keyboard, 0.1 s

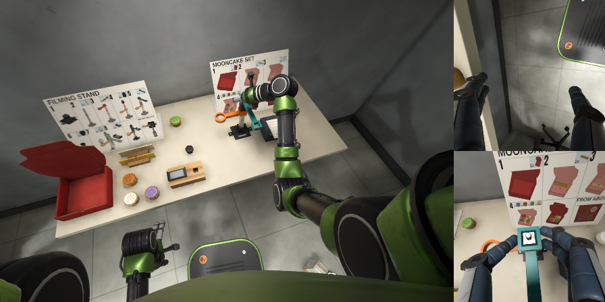R 75 601 625, -20 73 65, 96 0 29, 33, tips 0 -25 145, 12 25 146, -12 25 146. L -253 842 75, -8 92 38, 19 39 -90, 126, tips 0 75 145, 12 -74 147, -12 -74 147. Camera 1672, 0 86 51, 100 0 0

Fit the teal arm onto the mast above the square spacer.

R> z5 index 0 2 0
